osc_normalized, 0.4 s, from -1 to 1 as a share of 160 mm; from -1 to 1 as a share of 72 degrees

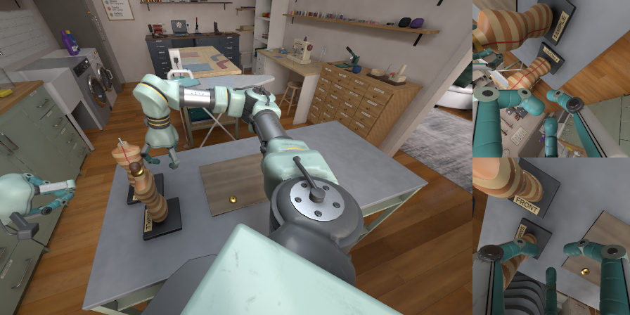R 496 -318 188, 9 8 -99, -66 -74 -12, 42, tips 0 -29 133, 25 15 133, -26 14 133. L 561 -74 242, 24 -59 -77, -29 71 -64, 9, tips 0 0 147, 17 -9 108, -16 -10 108. Base. Head -59 42. Camera 70 -74 602, 38 -63 -67, -85 -52 0

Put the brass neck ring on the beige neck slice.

[-0.468, -0.200, -0.329, -0.023, 0.018, -0.015, 0.40, 0.000, 0.000, 0.000, 0.000, 0.000, 0.000, 0.000, 0.000, 0.000, 0.000, 0.000, 0.000, 0.000, 0.000, 0.000, 0.87, 0.000, 0.000, 0.000, 0.000, 0.000, 0.000, 0.000, 0.000, 0.000, 0.000, 0.000, 0.000, 0.000, 0.000]
